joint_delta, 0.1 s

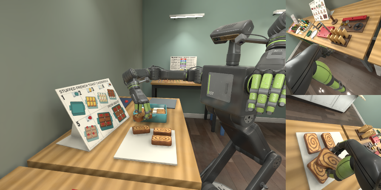R joints 93 30 -90 74 124 -73 -63, 513 -71 968, 1 0 -100, -23 97 0, 43, tips 15 19 124, 24 77 125, 6 77 125, -10 41 62, -21 40 57. L joints 108 82 -62 127 84 -110 63, 351 371 1140, 1 0 -100, -91 -42 -1, 96, tips 15 12 123, 21 -106 124, 4 -106 125, -13 -107 122, -28 -104 102. Torso joints 382. Base. Camera 760 621 1247, -33 -92 -23, -94 34 0

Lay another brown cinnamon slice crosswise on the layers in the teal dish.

R478556526531518382354496t500502500i500499499m500499499r500500500l500500500 L490510494512494514504500 T508 B500500500
